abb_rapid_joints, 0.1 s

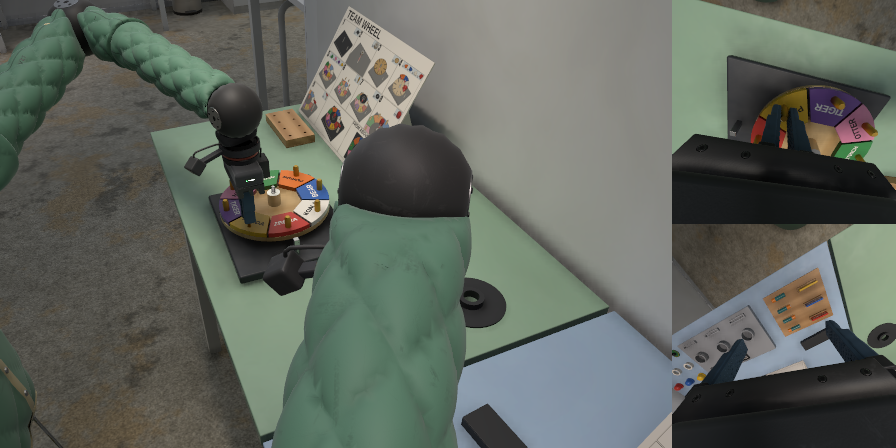R joints 119 59 -91 119 -65 103 -110, 598 -266 287, 0 0 -100, 11 99 0, 110. L joints 122 70 -116 134 100 -86 68, 539 319 80, 0 0 -100, -11 99 0, 11. Torso joints 489. Base. Camera 474 -559 706, 21 77 -60, 97 -26 -1
T_ROB_R: MoveAbsJ [119.3,58.5,-91.0,119.3,-64.8,102.9,-110.1], vmax, fine, tool0;
T_ROB_R: g_MoveTo 110.0;
T_ROB_L: MoveAbsJ [122.2,70.1,-115.8,134.4,100.5,-85.8,68.1], vmax, fine, tool0;
T_ROB_L: g_MoveTo 10.7;
Set_torso [488.6];
Set_base [0.0,0.0,0.0];

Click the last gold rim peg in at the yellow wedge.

T_ROB_L: MoveAbsJ [121.9,70.1,-116.0,134.5,100.1,-85.5,68.1], vmax, fine, tool0;
T_ROB_L: g_MoveTo 0.0;
